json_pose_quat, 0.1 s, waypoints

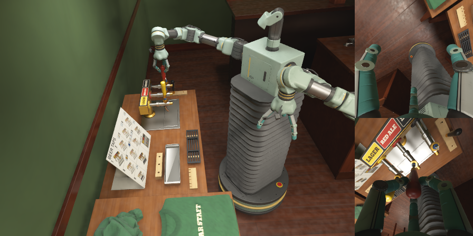R 451 -493 377, 0 0 -100, -98 18 0, 24, tips 0 -21 146, 17 10 146, -17 9 146. L 334 358 450, 0 0 -100, 84 -54 0, 142, tips 0 82 147, 71 -41 147, -71 -41 147. Base. Camera 1059 854 1204, -34 -68 -65, -86 51 -8
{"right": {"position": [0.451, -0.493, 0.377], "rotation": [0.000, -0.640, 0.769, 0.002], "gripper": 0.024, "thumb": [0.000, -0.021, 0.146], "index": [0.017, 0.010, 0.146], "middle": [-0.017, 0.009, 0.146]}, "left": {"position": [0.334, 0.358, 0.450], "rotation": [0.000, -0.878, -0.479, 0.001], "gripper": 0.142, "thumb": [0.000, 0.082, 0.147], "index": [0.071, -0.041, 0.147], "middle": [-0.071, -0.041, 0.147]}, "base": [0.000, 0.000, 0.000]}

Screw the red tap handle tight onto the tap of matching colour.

{"right": {"position": [0.450, -0.493, 0.358], "rotation": [0.001, -0.641, 0.768, 0.000], "gripper": 0.010, "thumb": [0.000, -0.009, 0.140], "index": [0.002, 0.002, 0.138], "middle": [-0.002, 0.001, 0.138]}, "left": {"position": [0.334, 0.357, 0.451]}, "base": [-0.001, 0.000, 0.000]}
